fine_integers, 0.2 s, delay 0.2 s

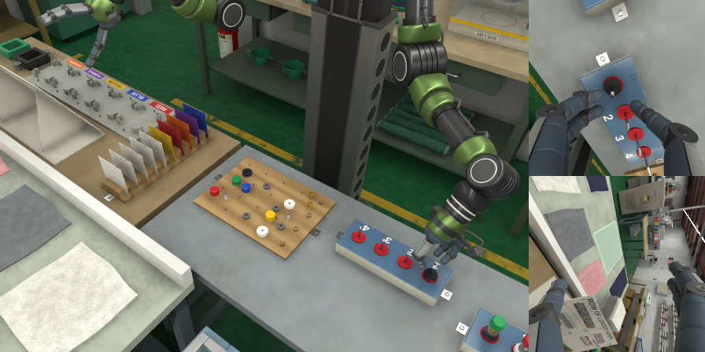R 648 -362 402, 87 -22 -44, 43 -11 90, 126, tips 0 -75 146, 12 74 147, -12 74 147. L 465 560 89, 0 0 -100, 88 -48 0, 33, tips 0 26 146, 12 -25 147, -12 -24 146. Base. Camera 1138 626 897, -56 -45 -69, -61 79 -1
64849,-36165,40222,16766,13103,8174,12610,0,-7485,14559,1152,7368,14672,-1151,7368,14672,46486,56024,8911,26948,16076,31,3293,0,2557,14593,1151,-2466,14668,-1151,-2425,14649,0,0,0

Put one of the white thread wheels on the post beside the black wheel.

64860,-36210,40199,16772,13104,8182,12610,0,-7483,14560,1151,7360,14675,-1152,7360,14675,49220,46220,10490,27168,15745,17,3316,0,2480,14592,1151,-2401,14661,-1151,-2441,14644,4,-2,0
